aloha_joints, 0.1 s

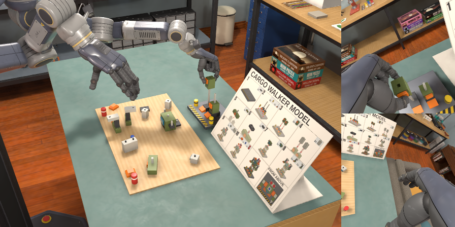R joints -66 83 51 102 -71 -97 -26, 483 -61 411, 0 0 -100, 100 0 0, 96, tips 15 -12 123, 21 106 124, 4 106 125, -13 107 122, -28 104 102. L joints 53 64 -66 53 45 -53 40, 660 466 161, 15 -20 -97, -79 -61 0, 20, tips 15 -23 124, 15 -69 125, 6 -45 62, -10 -42 56, -22 -42 51. Torso joints 698. Base. Camera 827 -809 914, -20 78 -59, 97 25 -1
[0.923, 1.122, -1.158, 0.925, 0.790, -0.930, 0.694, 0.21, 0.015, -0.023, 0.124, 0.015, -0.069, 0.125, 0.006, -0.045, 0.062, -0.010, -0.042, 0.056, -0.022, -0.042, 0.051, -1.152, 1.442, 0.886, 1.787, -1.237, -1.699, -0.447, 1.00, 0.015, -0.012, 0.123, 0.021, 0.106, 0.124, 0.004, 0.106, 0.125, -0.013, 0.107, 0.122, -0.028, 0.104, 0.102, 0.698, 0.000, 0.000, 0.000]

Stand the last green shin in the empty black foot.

[0.922, 1.116, -1.158, 0.923, 0.787, -0.924, 0.693, 0.05, 0.016, -0.037, 0.121, 0.017, -0.056, 0.122, 0.007, -0.045, 0.062, -0.010, -0.041, 0.057, -0.021, -0.042, 0.050, -1.153, 1.442, 0.885, 1.787, -1.237, -1.699, -0.447, 1.00, 0.015, -0.012, 0.123, 0.021, 0.106, 0.124, 0.004, 0.106, 0.125, -0.013, 0.107, 0.122, -0.028, 0.104, 0.102, 0.698, 0.000, 0.000, 0.000]
